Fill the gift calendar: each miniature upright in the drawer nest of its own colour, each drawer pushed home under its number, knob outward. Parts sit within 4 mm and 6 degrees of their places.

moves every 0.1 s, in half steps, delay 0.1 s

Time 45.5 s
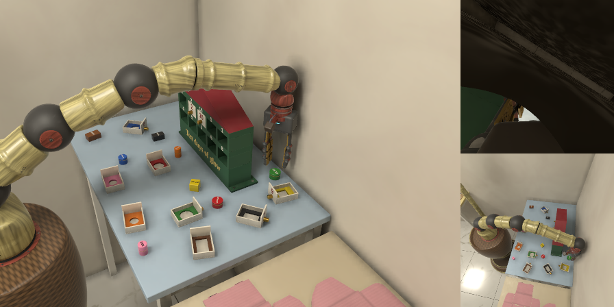C536 R541701523500600500589500454046e444617485

hold
hold
R497506501
R495518502
R495530502
R497534501
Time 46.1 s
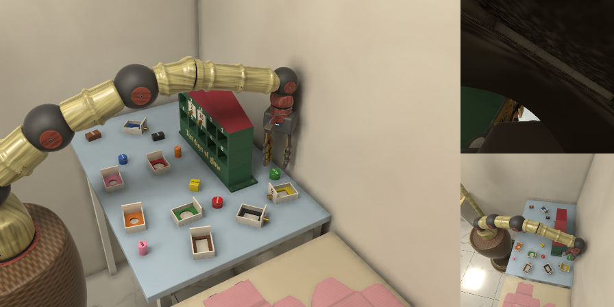C536 R541705523500600500589500454046e444619485

R498526499
R497512498500500500489
R496500500
R496500500
R496498500
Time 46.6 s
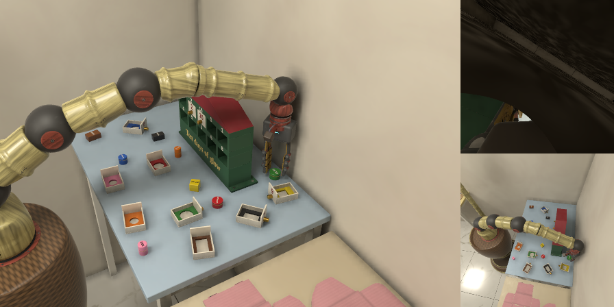C536 R542710523500600500589500454045e445621485

hold
hold
R496496500501500498496
hold
R497496498500500500500
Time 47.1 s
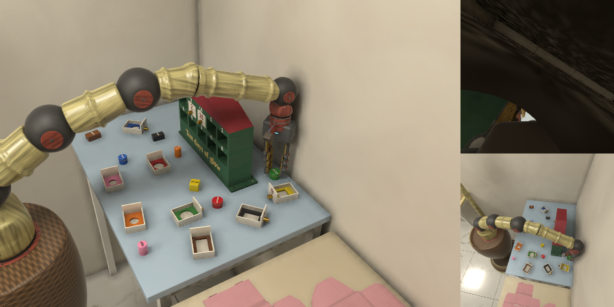C536 R541711523500600500589500454037e445620485

hold
hold
R498482487500510500500
R498466471500524500500
R498440443500544500500
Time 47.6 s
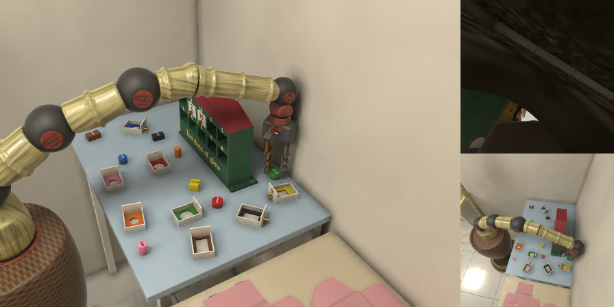C536 R542709522500600500586500450037e445618484

R491428419500564500500
R480434401500580500500
R464456392500590500500
R449478395499592502500
R436490402499592502500
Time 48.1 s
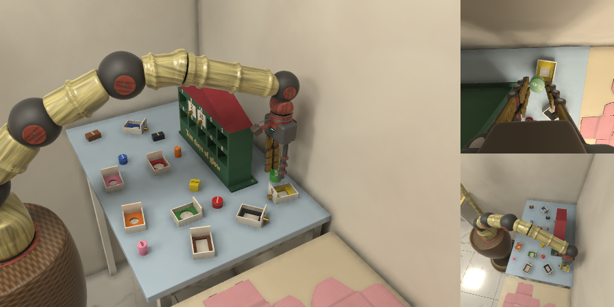C536 R538696500501600501543500410037e438603472

R424496411499594502500
R416494418499594502500
R406494426499592502500
R399496436499592502500
R394496444499594502500
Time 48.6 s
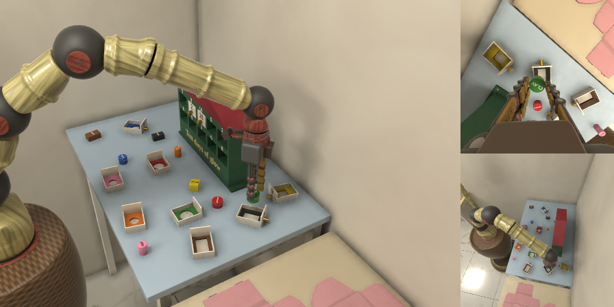C536 R515695475501600500450501413037e417582458

R390496454499594502500
R385496467501594503500
R385496480501592503500
R393494502499592502500
R408496521499594502500
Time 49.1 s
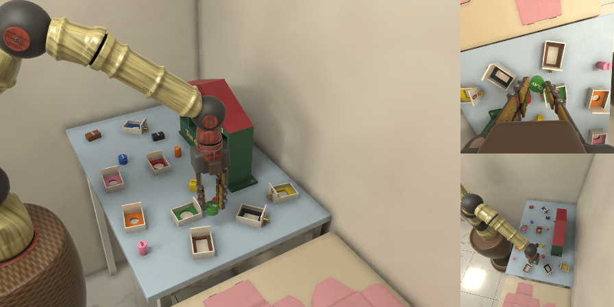C536 R485695465501600500401501484037e394570454

R434496539501594503500
R458498545502592501500
R480502539502584501500
R490506526502574501500
R496510511502554501500
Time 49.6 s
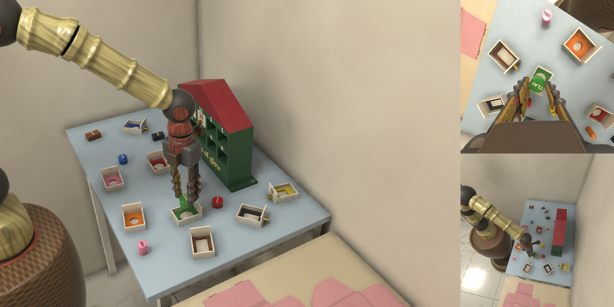C536 R472696474500600499418501557037e387568456

R498512503502532501500
R498508499501516498500
hold
hold
hold
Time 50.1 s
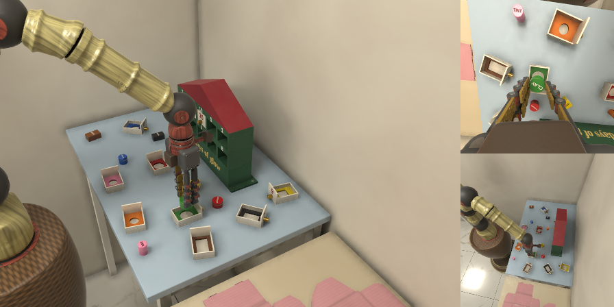C536 R472698476500600500437500578037e389568456

hold
hold
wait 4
R496510500
R495524502
R496538502
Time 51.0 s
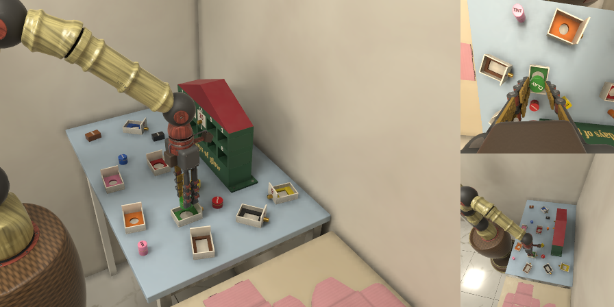C536 R472700476500600500437500578037e390569457

R496540502
R497532501
R497518501
R496506500
Re516494504
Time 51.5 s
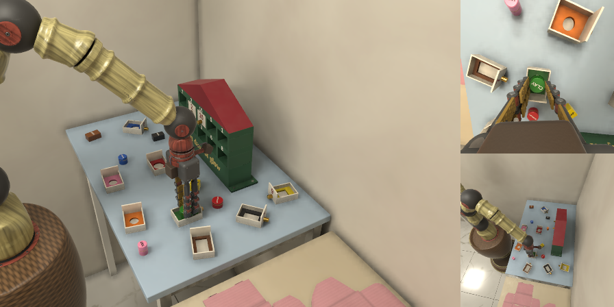C536 R472709476500600500437500578037e394571458

hold
hold
hold
R498496499
hold
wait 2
